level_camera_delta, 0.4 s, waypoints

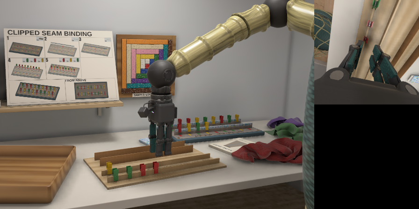R 16 332 1023, 0 100 1, -45 0 89, 28. Base. Camera 1200, 0 19 98, 100 -2 0

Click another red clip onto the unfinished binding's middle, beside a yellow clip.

R493514487500500501500 B500500500
